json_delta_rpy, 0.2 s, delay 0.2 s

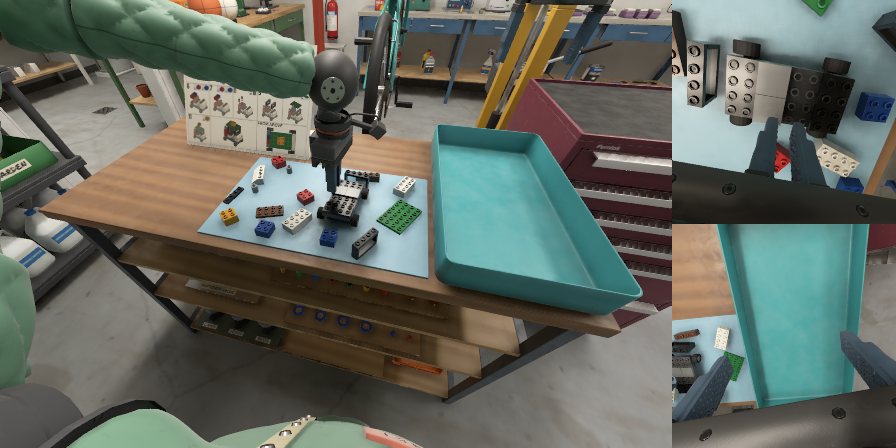R 736 -305 297, 0 0 -100, 0 -100 0, 110. L 594 64 73, 0 0 -100, -97 25 0, 14. Camera 142 6 417, 69 8 -72, 11 -99 0

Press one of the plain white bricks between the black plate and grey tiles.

{"right": {"position": {"x": -0.7, "y": -0.4, "z": 0.4}}, "left": {"position": {"x": -26.8, "y": 28.1, "z": -6.6}, "rotation": {"roll": -0.1, "pitch": -0.1, "yaw": -6.8}, "grip": 0.75}}
